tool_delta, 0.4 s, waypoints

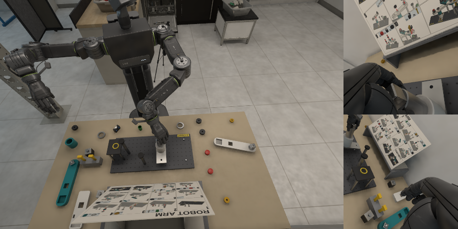R -570 549 475, 0 100 0, 54 1 -84, 81, tips 13 -10 103, 18 89 104, 3 90 105, -11 90 102, -24 88 86. L -89 744 373, -1 100 0, -62 0 79, 26, tips 13 -20 104, 18 -59 105, 3 -59 105, -10 -52 102, -23 -54 92. Base. Camera 899, -2 81 59, 100 3 0

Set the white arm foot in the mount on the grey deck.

R500499500500500500500t500500500i500500500m500500500r500500500l500500500 L500501502500500501485t504466485i499522492m501512496r500500500l500499500 B500500500
